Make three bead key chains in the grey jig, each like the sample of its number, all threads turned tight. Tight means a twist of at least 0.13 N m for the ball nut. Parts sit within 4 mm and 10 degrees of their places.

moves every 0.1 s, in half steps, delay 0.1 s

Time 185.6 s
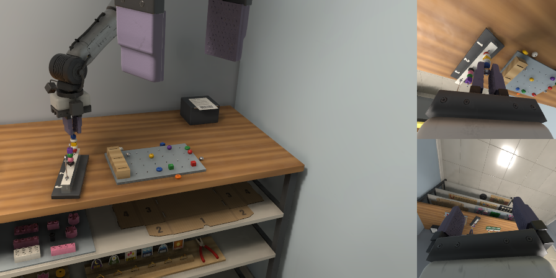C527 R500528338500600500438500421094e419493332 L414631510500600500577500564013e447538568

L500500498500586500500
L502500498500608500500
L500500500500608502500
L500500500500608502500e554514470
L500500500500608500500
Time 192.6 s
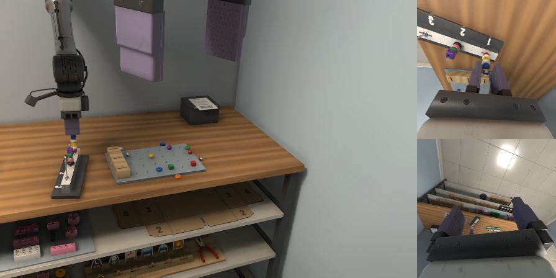C527 R500528338500600500438500421094e419493332 L414631510500600499463501593021e391526562

L502500500
hold
hold
L500500500500500500479
hold
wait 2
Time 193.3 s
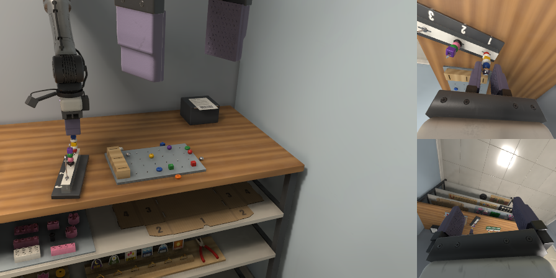C527 R500528338500600500438500421094e419493332 L414631510501600500463501593021e391526562

hold
hold
L500500500500508500500
L500500500500544500500
L502500500502584500500
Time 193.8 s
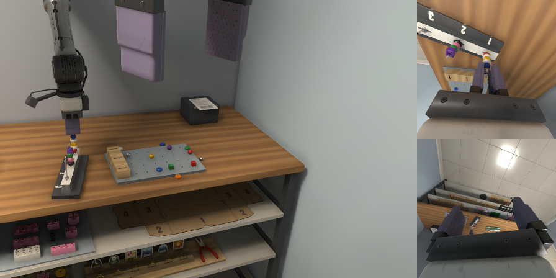C527 R500528338500600500438500421094e419493332 L414631510501600500467501595013e394526564

L502500500502606500500e604520544
L500500500500610500500
L500500500500610500500
L500500500500610500500
L500500500500608500500
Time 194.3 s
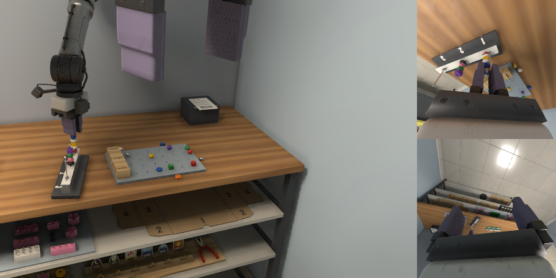C527 R500528338500600500438500421094e419493332 L414631510501600500557499582013e419532572

L500500500500608502500
L500500500500610500500
L500500500500610500500e585520489
L500500500500608500500
L500500498500608500500
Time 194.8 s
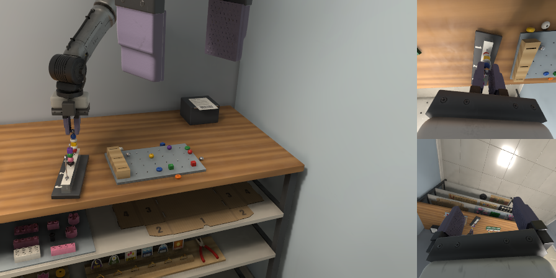C527 R500528338500600500438500421094e419493332 L414631510501600499600499498013e441536570

L500500498502610500500
L500500500502610500500
L500500500500610500500
L500500500500610500500
L498500500500610500500
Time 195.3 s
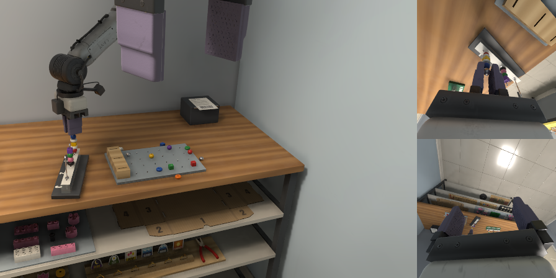C527 R500528338500600500438500421094e419493332 L414631510500600499554499416013e456540564

L500500500500610500500
L500500500500610500500
L500500500500608500500
L500500498502608500500e547514460
L500500500502610500500
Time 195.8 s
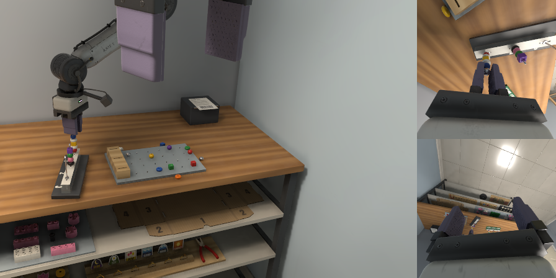C527 R500528338500600500438500421094e419493332 L414631510500600499461499408013e467543556

L500500498500610500500
L500500500500610500500
L500500500500610500500
L500500500500610500500
L500500500500610500500
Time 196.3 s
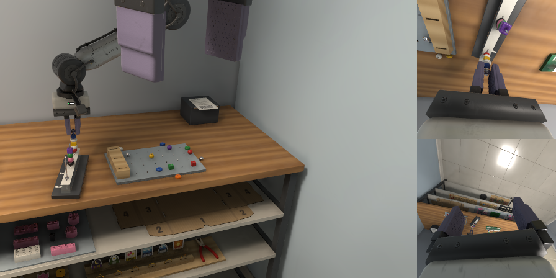C527 R500528338500600500438500421094e419493332 L414631510500600500402500482013e477547545

L500500500500610500500
L500500498500610498500
L500500498500610498500
L500500500500608500500
L502500500502602500500
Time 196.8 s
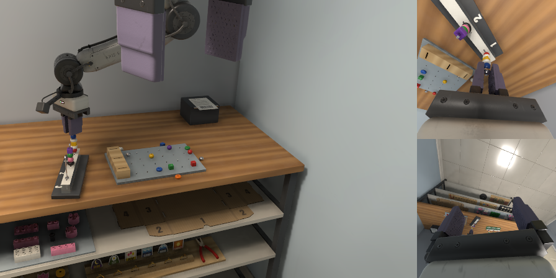C527 R500528338500600500438500421094e419493332 L414631510500600499431501572013e485550529

L502500500502566500500
L500500500500526500500
L500500500500504500500
hold
hold
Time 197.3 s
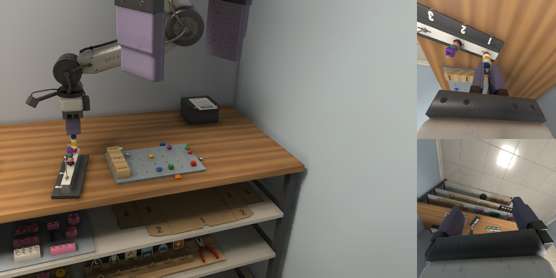C527 R500528338500600500438500421094e419493332 L414631510500600500464500593013e487551523

hold
L500500500500500500510
L500500500500500500508
hold
hold
hold
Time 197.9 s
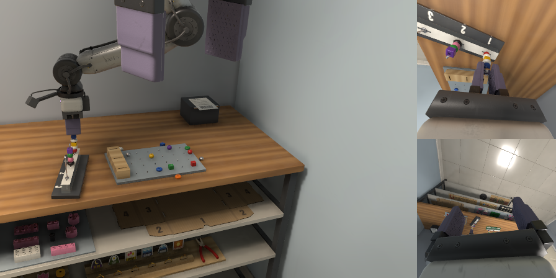C527 R500528338500600500438500421094e419493332 L414631510500600500464500593023e487551523

hold
L500500500500492500500
L498500500500456500500
L498500500500416500500
L500500502500394500500
